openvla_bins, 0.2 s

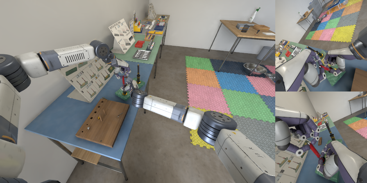R -93 -38 731, -77 0 64, 51 -59 62, 1, tips 17 34 107, 19 56 108, 7 45 63, -10 43 56, -22 42 51. L -88 -85 683, -3 73 69, -79 40 -46, 2, tips 19 -34 106, 20 -57 108, 7 -45 63, -10 -42 56, -22 -41 51. Head 12 44. Camera 1349, 0 -72 -69

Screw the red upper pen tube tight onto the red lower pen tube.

128 128 128 128 128 128 0 128 128 128 128 128 128 128 128 128 128 128 128 128 128 128 129 128 128 127 177 173 0 128 128 128 128 128 128 128 128 128 128 128 128 128 128 128 128 128
